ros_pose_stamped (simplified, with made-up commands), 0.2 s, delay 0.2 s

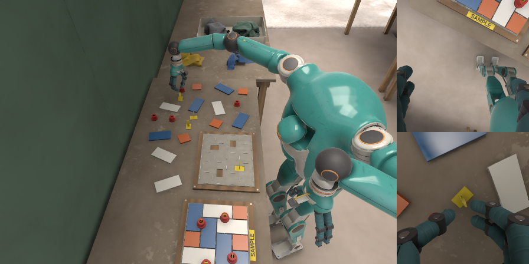R 461 -633 77, 3 9 -100, 87 49 7, 19, tips 0 -19 145, 12 18 147, -12 18 146. L 321 346 285, 0 0 -100, 0 -100 0, 126, tips 0 75 145, 12 -74 147, -12 -74 147. Base. Camera 677 599 995, -17 -67 -72, -95 29 -5
right_pose: {position: {x: 0.4614, y: -0.6326, z: 0.0775}, orientation: {x: -0.504, y: -0.863, z: -0.045, w: 0.009}}
right_gripper: {position: 0.0194}
right_thumb: {thumb_x: 0.0000, thumb_y: -0.0186, thumb_z: 0.1450}
right_index: {index_x: 0.0115, index_y: 0.0179, index_z: 0.1465}
right_middle: {middle_x: -0.0115, middle_y: 0.0178, middle_z: 0.1464}
left_pose: {position: {x: 0.3215, y: 0.3461, z: 0.2849}, orientation: {x: -1.000, y: 0.000, z: 0.001, w: 0.001}}
left_gripper: {position: 0.1261}
left_thumb: {thumb_x: 0.0000, thumb_y: 0.0751, thumb_z: 0.1454}
left_index: {index_x: 0.0115, index_y: -0.0740, index_z: 0.1466}
left_middle: {middle_x: -0.0115, middle_y: -0.0740, middle_z: 0.1466}
base: {forward: 0.0000, left: 0.0000, turn_left: 0.000}

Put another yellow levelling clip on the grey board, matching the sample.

right_pose: {position: {x: 0.4645, y: -0.6318, z: 0.0550}, orientation: {x: -0.508, y: -0.860, z: -0.044, w: 0.013}}
right_gripper: {position: 0.0128}
right_thumb: {thumb_x: 0.0000, thumb_y: -0.0149, thumb_z: 0.1445}
right_index: {index_x: 0.0115, index_y: 0.0137, index_z: 0.1460}
right_middle: {middle_x: -0.0115, middle_y: 0.0136, middle_z: 0.1459}
left_pose: {position: {x: 0.3218, y: 0.3457, z: 0.2849}, orientation: {x: -1.000, y: 0.001, z: 0.001, w: 0.001}}
base: {forward: 0.0000, left: 0.0001, turn_left: 0.000}
